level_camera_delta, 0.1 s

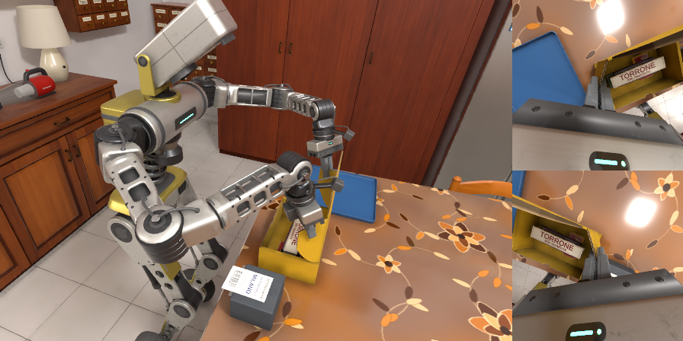R 161 544 571, 31 95 8, 28 -1 -96, 2. L 255 543 837, 19 95 -26, -82 1 -57, 2. Base. Camera 751, 2 54 84, 100 -4 0

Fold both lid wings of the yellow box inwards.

R498500513500533500498 L490500491499467500498 B500500500
